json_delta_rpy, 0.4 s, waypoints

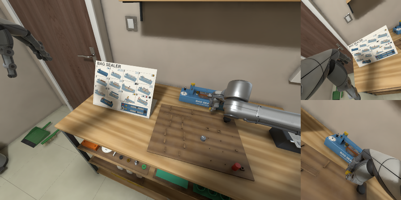R 637 -315 102, 3 -1 -100, 97 -22 3, 4, tips 17 41 134, 26 61 136, 7 61 135, -11 47 60. L 473 399 413, 0 0 -100, -100 0 0, 104, tips 9 10 133, 25 -112 135, 6 -113 135, -11 -113 131. Base. Camera 139 6 567, 76 5 -65, 6 -100 0

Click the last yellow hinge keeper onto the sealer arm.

{"right": {"position": {"x": 110.9, "y": 50.0, "z": 40.8}, "rotation": {"roll": 0.0, "pitch": 0.3, "yaw": -1.8}, "grip": 0.00, "thumb": {"thumb_x": 1.0, "thumb_y": 28.0, "thumb_z": -12.0}, "index": {"index_x": -2.9, "index_y": -14.1, "index_z": -5.8}, "middle": {"middle_x": -0.9, "middle_y": -12.8, "middle_z": -6.6}, "ring": {"ring_x": 0.0, "ring_y": 0.1, "ring_z": 0.0}}, "left": {"position": {"x": -0.2, "y": -0.1, "z": 0.2}, "rotation": {"roll": -0.1, "pitch": 0.0, "yaw": 0.0}}}
